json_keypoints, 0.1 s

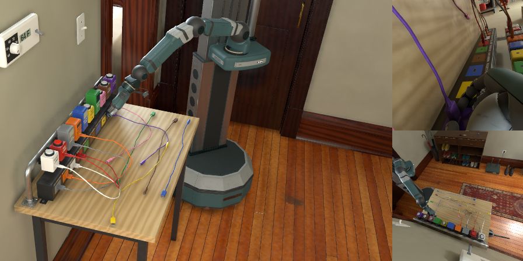R 217 -783 31, -36 -42 -83, 74 -67 3, 11, tips 19 29 106, 18 64 108, 6 45 63. Base. Camera 1970 -1475 1216, -69 47 -55, 49 86 11
{"arm": {"points": [259.5, -732.1, 131.1, 205.3, -772.5, 30.7, 228.3, -793.3, 31.5], "thumb": [18.6, 28.7, 106.3], "index": [18.2, 64.4, 107.9], "middle": [6.4, 44.9, 63.3]}, "base": [0.0, 0.0, 0.000]}

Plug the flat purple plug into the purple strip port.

{"arm": {"points": [259.7, -733.5, 130.2, 205.1, -772.6, 29.5, 229.0, -794.6, 30.3], "thumb": [18.7, 27.8, 106.3], "index": [18.0, 65.8, 107.9], "middle": [6.6, 44.9, 63.3]}}
